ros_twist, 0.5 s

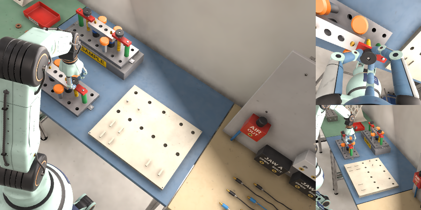R 375 186 123, 0 0 -100, -6 -100 0, 31, tips 0 -23 146, 22 3 145, -16 18 146. Base. Camera -61 -377 1149, 48 18 -86, 57 -81 16

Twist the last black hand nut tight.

twist: {linear: {x: 0.000, y: 0.000, z: -0.001}, angular: {x: 0.00, y: 0.00, z: -0.06}}
gripper: {position: 0.015}
thumb: {thumb_x: 0.002, thumb_y: -0.001, thumb_z: 0.000}
index: {index_x: -0.004, index_y: 0.010, index_z: -0.001}
middle: {middle_x: -0.005, middle_y: -0.010, middle_z: -0.003}
cmd_vel: {linear: {x: 0.000, y: 0.000}, angular: {z: 0.000}}
